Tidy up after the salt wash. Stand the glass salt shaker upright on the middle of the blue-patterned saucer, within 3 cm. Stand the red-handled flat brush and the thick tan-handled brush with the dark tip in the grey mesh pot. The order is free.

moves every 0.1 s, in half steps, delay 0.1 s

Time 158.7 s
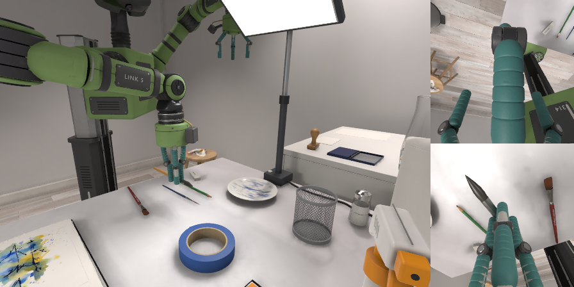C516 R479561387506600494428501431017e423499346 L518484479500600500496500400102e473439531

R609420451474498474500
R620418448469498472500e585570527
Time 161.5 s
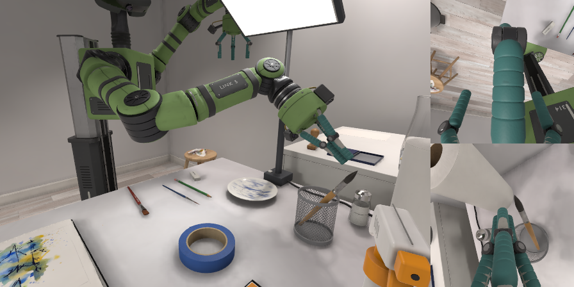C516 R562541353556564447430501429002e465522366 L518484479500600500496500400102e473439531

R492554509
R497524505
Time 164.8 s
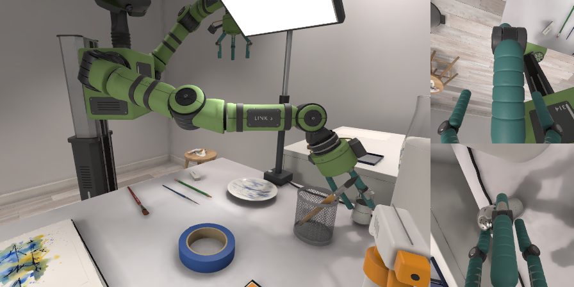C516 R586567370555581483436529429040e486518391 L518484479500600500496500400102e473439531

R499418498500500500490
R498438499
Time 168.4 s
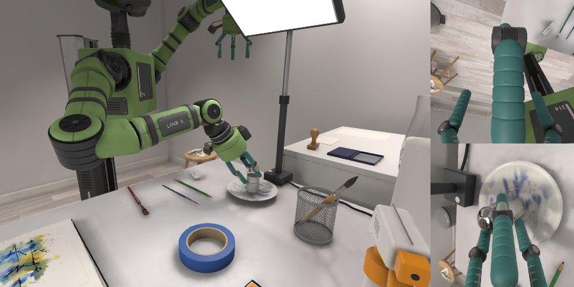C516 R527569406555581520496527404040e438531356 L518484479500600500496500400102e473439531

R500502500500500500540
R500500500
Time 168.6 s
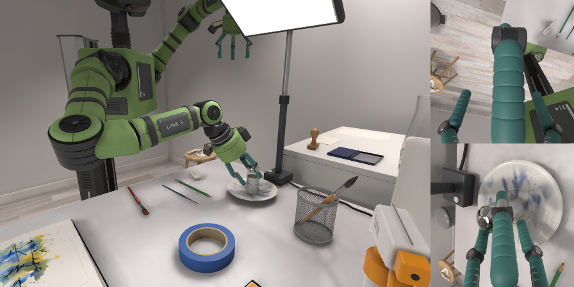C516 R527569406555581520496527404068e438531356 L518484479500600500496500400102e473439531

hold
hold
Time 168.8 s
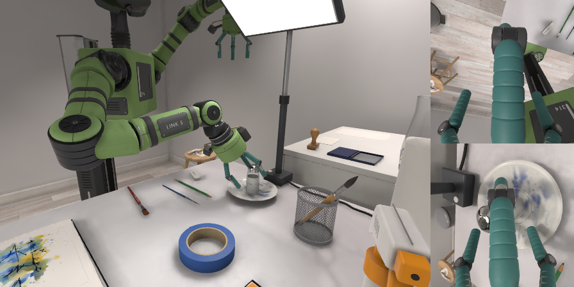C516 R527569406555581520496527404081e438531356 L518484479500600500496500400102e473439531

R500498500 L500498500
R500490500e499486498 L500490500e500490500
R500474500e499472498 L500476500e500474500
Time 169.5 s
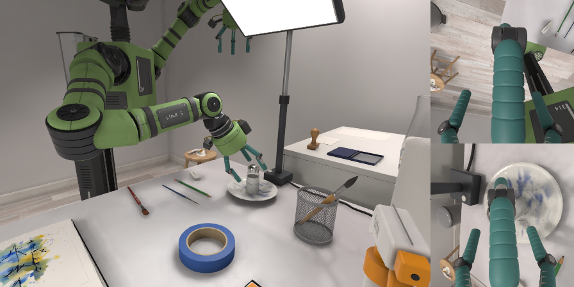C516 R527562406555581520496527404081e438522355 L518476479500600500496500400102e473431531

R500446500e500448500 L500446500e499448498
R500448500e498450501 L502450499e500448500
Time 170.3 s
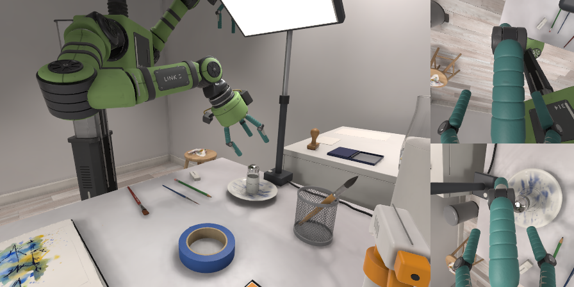C516 R527542406555581520496527404081e438503355 L518457479500600500496500400102e472412531

hold
hold
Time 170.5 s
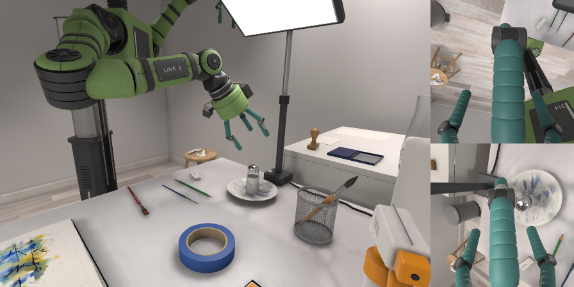C516 R527540405555581520496527404081e438501356 L518455479500600500496500400102e473410531

hold
hold
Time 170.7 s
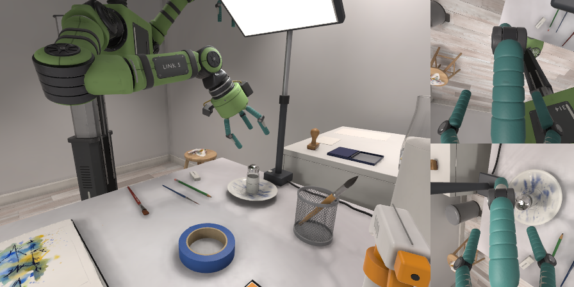C516 R527540406555581521496527404081e438500356 L518454479500600500496500400102e473409531

hold
hold
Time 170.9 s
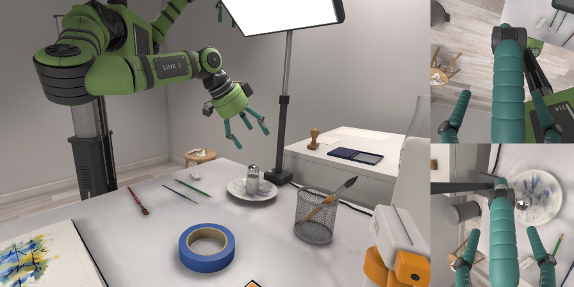C516 R527539406555581521496527404081e438500356 L518454479500600500496500400102e473409531

R491512498494496502490
R478528496488488503477
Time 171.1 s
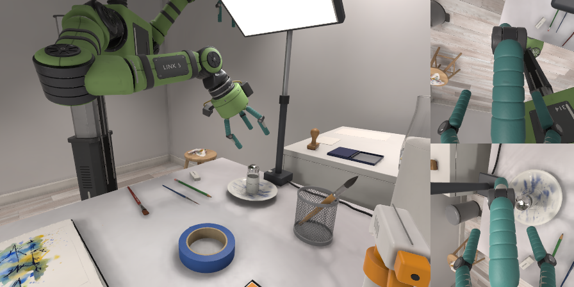C516 R527540406555581520497526404081e438500356 L518454479500600500496500400102e473409531

R453548489479476508500
R428558484472466510480
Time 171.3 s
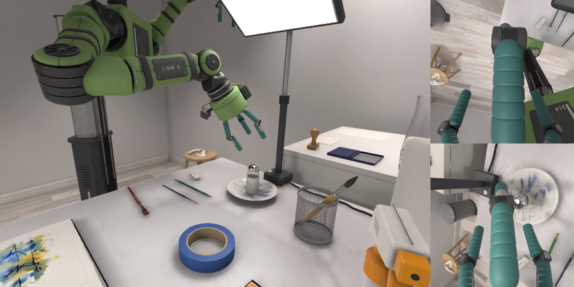C516 R525542405553583519500523403060e437500356 L518454479500600500496500400102e473409531

R400564478467456516500
R382564474466448518495
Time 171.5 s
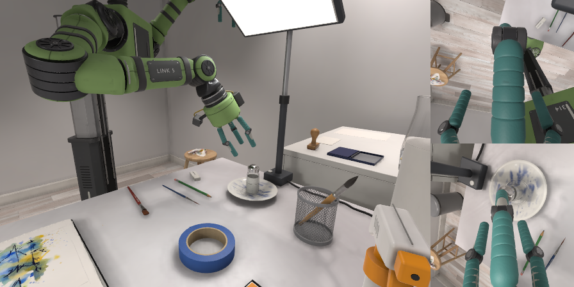C516 R516549403546587516514511402049e433497353 L518454479500600500496500400102e473409531

R371560471466446520500
R366558471466444520497
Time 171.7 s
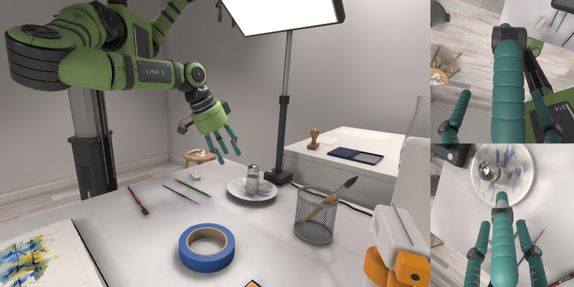C516 R504555401538591514530502405045e428491350 L518454479500600500496500400102e473409531

R364552471469444522500
R362550470471444523500
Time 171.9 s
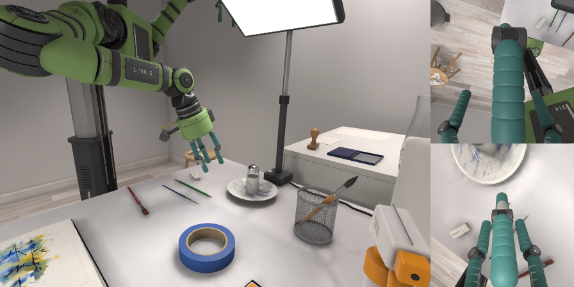C516 R495559399532594511542497409042e427488349 L518454479500600500496500400102e473409531

R362546470476444524500
R362544470478444525500
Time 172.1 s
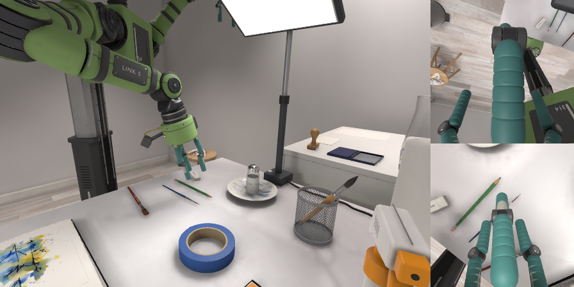C516 R480564395522597507561492421042e423479346 L518454479500600500496500400102e473409531

R371540471482446524500
R384534476486452523497
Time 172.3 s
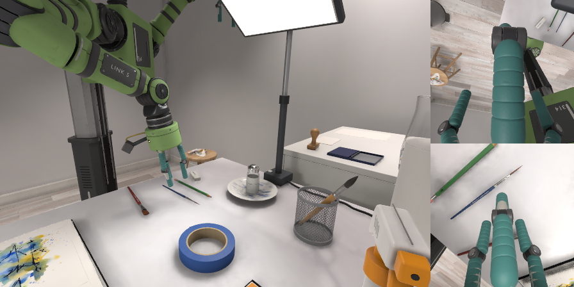C516 R468568393514599504574493433042e421474346 L518454479500600500496500400102e473409531

R408528479491462517500
R429520486494472514500
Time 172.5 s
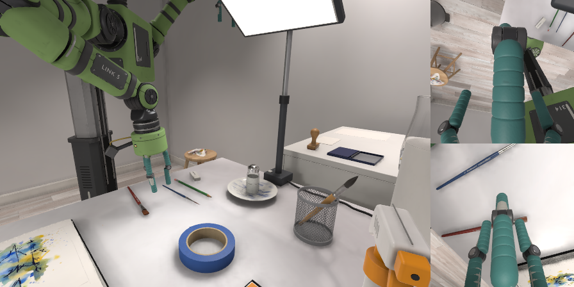C516 R459570391507600502582495444039e420471346 L518454479500600500496500400102e473409531

R442516486495476512500
R449514490495480510500
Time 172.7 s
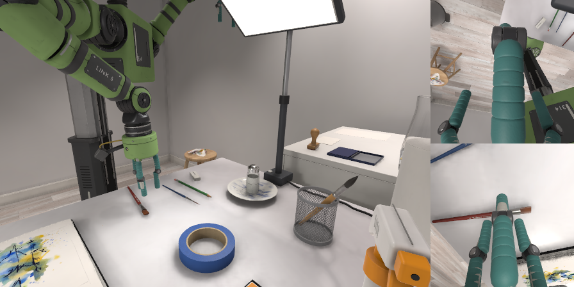C516 R454572390503600501587498450039e420470345 L518454479500600500496500400102e473409531

R466510491496486507500
R484504496
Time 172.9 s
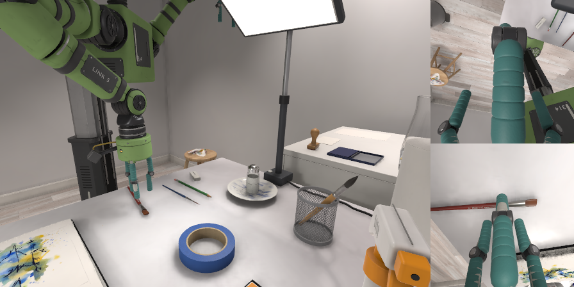C516 R450573389501600500589499455039e420470345 L518454479500600500496500400102e473409531

hold
hold
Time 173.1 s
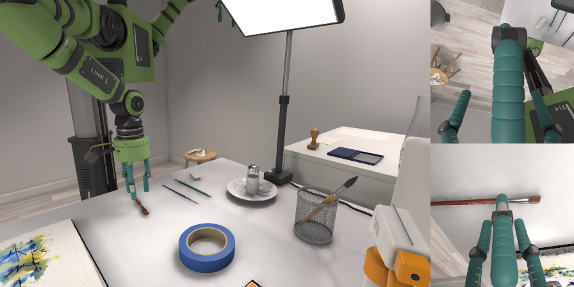C516 R449573389500600500590500456039e420469345 L518454479500600500496500400102e473409531

hold
R500514500
R500530500
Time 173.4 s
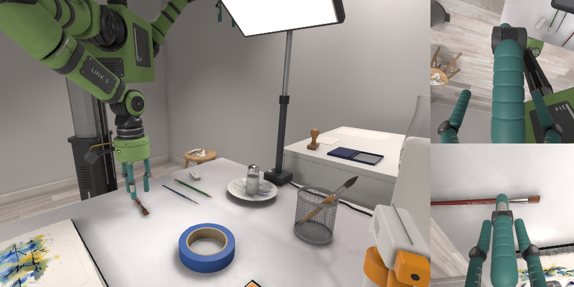C516 R449573389500600500590500455039e420469345 L518454479500600500496500400102e473409531

R500544500
R501546502
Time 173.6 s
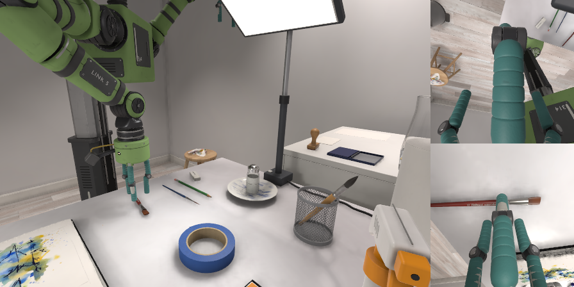C516 R449576389500600500589500455039e420474346 L518454479500600500496500400102e473409531

R501538502
R500528500
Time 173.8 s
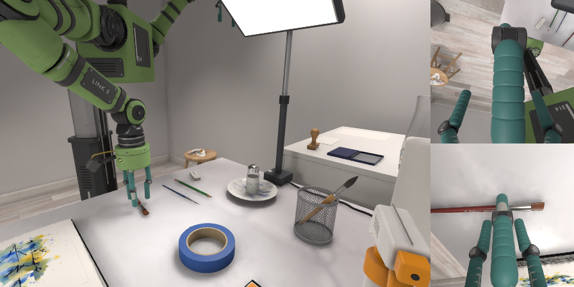C516 R449580389500600500589500455039e419478346 L518454479500600500496500400102e473409531

hold
hold
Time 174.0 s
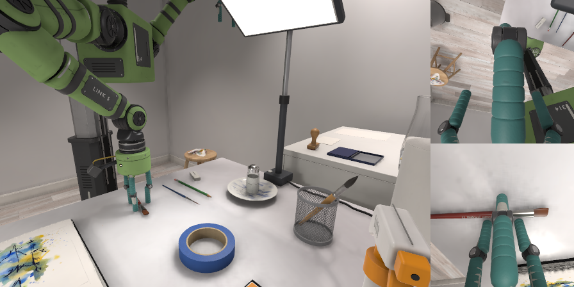C516 R449582389500600500589500455039e419479346 L518454479500600500496500400102e473409531

R500504500500500500490
R500504500500500500490
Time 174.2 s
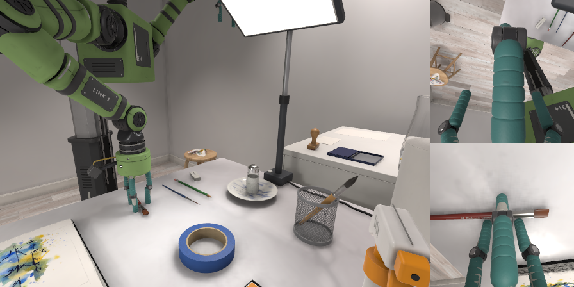C516 R449582389500600500590500455039e419479346 L518454479500600500496500400102e473409531

R500506500500500500490
R500506500500500500469
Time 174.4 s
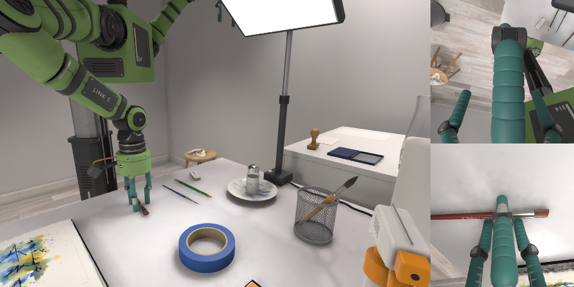C516 R450582389500600500590500456030e419479346 L518454479500600500496500400102e473409531

hold
hold
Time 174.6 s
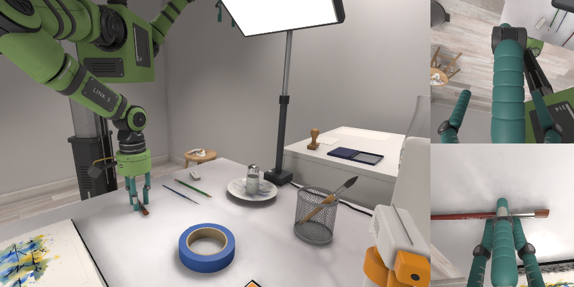C516 R450582389500600500590500456015e419479346 L518454479500600500496500400102e473409531

R498504499
hold
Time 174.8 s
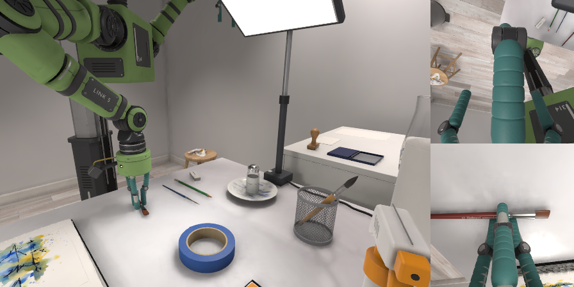C516 R450582389500600500590500456014e419479346 L518454479500600500496500400102e473409531

R498488499
R498458499
R500430500
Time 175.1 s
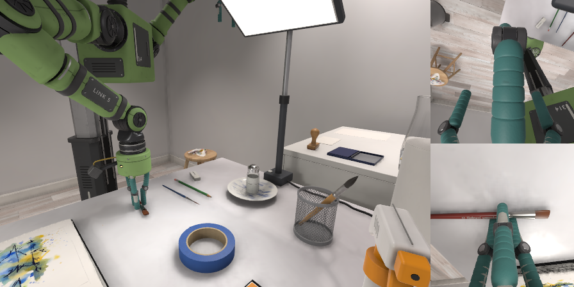C516 R449582389500600500590500456014e419477346 L518454479500600500496500400102e473409531

R502416499
R501432502
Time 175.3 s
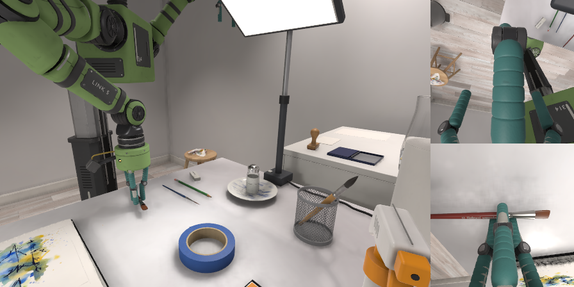C516 R449575389500600500590500456014e420469345 L518454479500600500496500400102e473409531

R501460502
hold
